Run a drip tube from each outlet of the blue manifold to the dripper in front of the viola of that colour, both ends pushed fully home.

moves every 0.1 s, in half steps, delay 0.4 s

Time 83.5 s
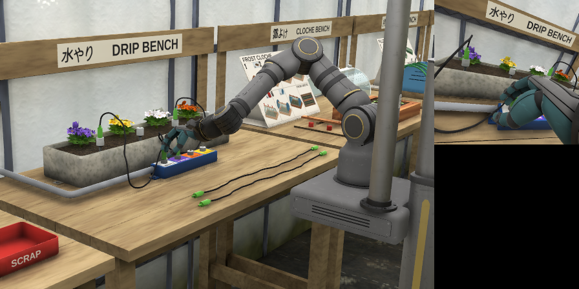C515 R468622671448585496454476585024t513521605i520558605m506558605e562553693

R566516424507472455500
R542524452505482471500
R521518479504492485500
hold
hold
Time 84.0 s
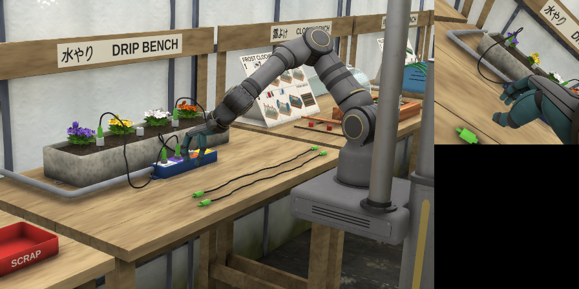C515 R487623650492600496424497565024t513521605i520558605m506558605e565548688

R500500503498500499500
hold
hold
hold
R500526503
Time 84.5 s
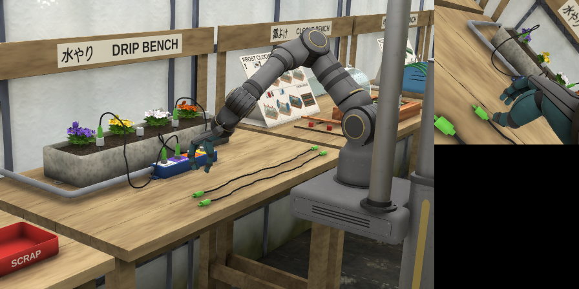C515 R490625647498600497421500562024t513521605i520558605m506558605e563549687

R500554503
R500574503
R500576503
R500562503
R502546501
R500524500
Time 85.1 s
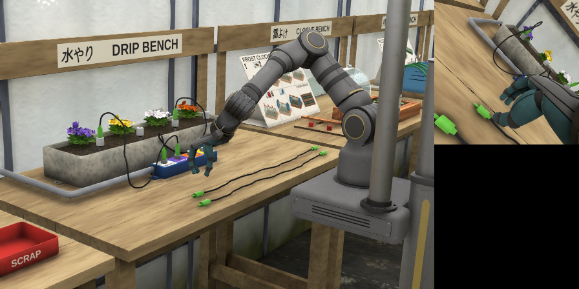C515 R490629647499600497421501562024t513521605i520558605m506558605e561550687

hold
hold
Rt500503500i500497500m500498500
R502502501t500506500i500495500m500496500
Ri500495500
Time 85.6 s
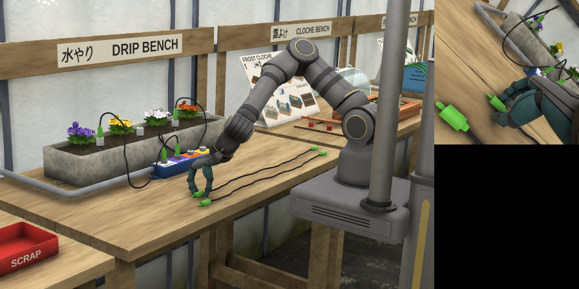C515 R489642647499600497421501562024t513521605i520558605m505558605e556555687

Rt500507499i500495500m500496500
Rt500507499i500495500m500496500
Rt500507499i500495500m500496500
Rt500503500m500496500
Rt500499500i500500499m500496501
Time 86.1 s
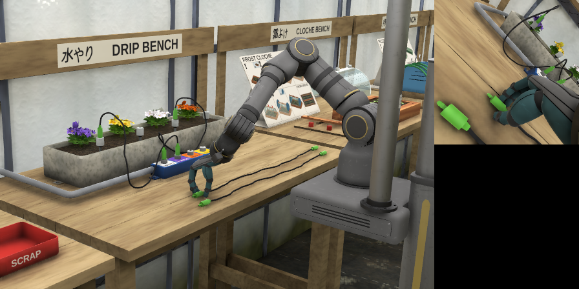C515 R490642647499600496421501562018t513523605i520553605m505554605e556555687

Rm500495500
Rt501505498i499496499m500499499
Rt501514496i499493499m500497498
Rt502521493i498490497m499495497
R500500500t502521492i498490496m499493496
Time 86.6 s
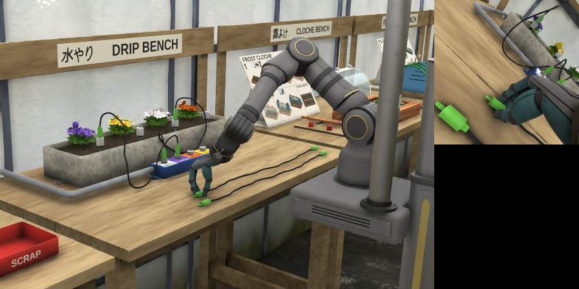C515 R489642648498600497421501562011t512526605i520550605m505548605e556555687

R500494500m499492496
R502486501t503519493e505498504
R502468501e514490505
R500454503e519484505
R500446503
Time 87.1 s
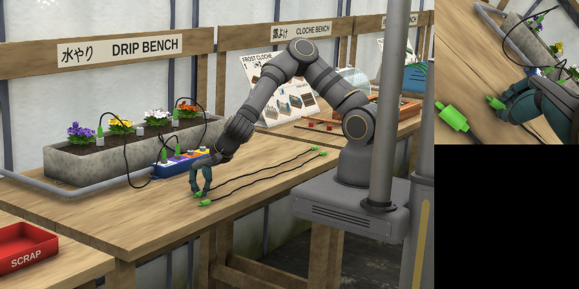C515 R489642647499600497421501562007t512529604i520549605m505548605e556555687

R499452502
R500468500
hold
hold
R500498503
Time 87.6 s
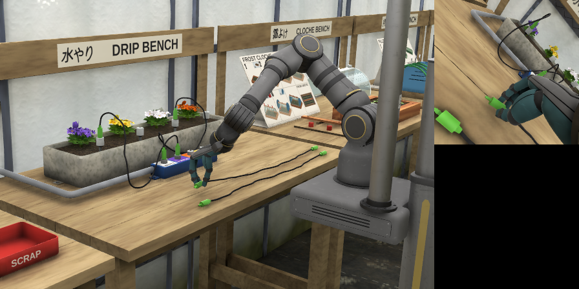C515 R490633647499600497421501562007t512529604i520549605m505548605e560552687

hold
R501494506502500501500
R498472516508498499500
R493448535517494498500
R482432569533488493500
R476430600549484489500
R472432622560482488500e520482493
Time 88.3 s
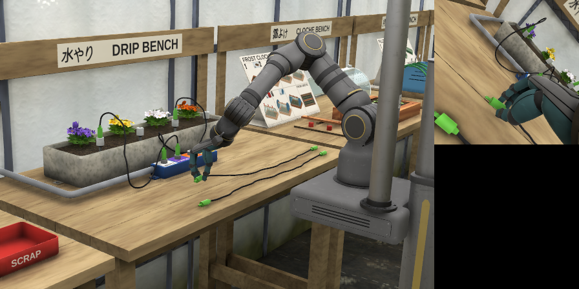C515 R489631647499600497421501562007t512529604i520549605m505548605e561551687

R471434629564480489500e518486496
R473436630565480487500
R476438630565480487500
R489448633563480488500
R504458639563480488500
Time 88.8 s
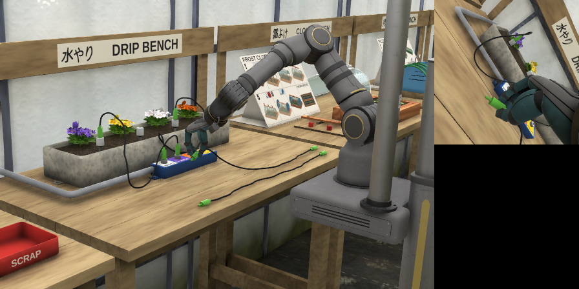C515 R485618665503597525416489553007t512529604i520549605m505548605e566546686

R520466641563480488500
R527472642564480489500e540484503
R530476642564478489500e537490511
R532478646563480488500e531496519
R532480648557482488500e529502525
